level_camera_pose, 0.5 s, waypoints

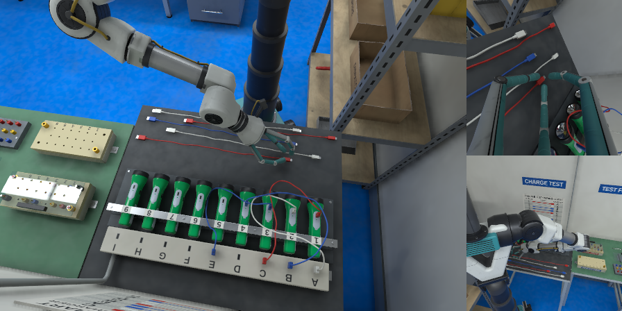R 164 763 358, 71 69 -13, 19 -36 -91, 22, tips 0 -17 199, 15 8 200, -15 9 200. Base. Camera 1594, 0 91 42, 100 0 0
R541691340571569487519464409022t500500500i500500500m500500500 B500500500

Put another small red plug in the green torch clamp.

R542696338571569488520464409021
